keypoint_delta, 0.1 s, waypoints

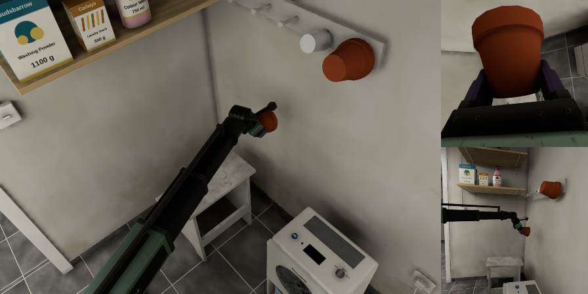R 48 997 999, 31 80 52, 56 29 -78, 69. Base. Camera 1878, -7 74 67, 100 9 0

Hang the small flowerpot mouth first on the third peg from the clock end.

R501491499503501494494496511 B501500500
